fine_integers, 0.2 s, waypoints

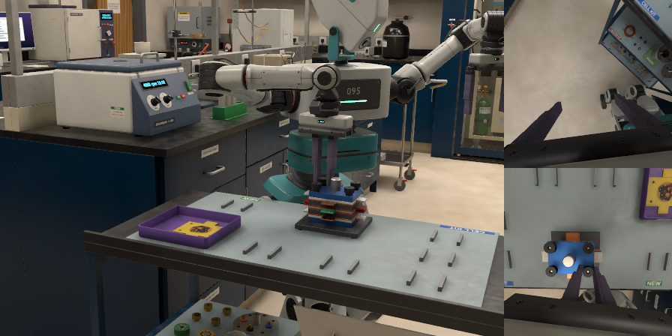R 442 -267 122, 0 0 -100, -83 -55 -1, 25. L 336 355 256, 0 0 -100, 0 -100 0, 128. Base. Camera 1742 -1033 521, -89 39 -24, 40 92 1
44197,-26690,12185,-27618,14854,-16,2465,33603,35541,25565,-31412,0,-10,12800,0,0,0

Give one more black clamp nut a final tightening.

44159,-26794,12133,-22928,21412,31,1427,33594,35531,25570,-31414,2,-10,12800,-4,-3,-3
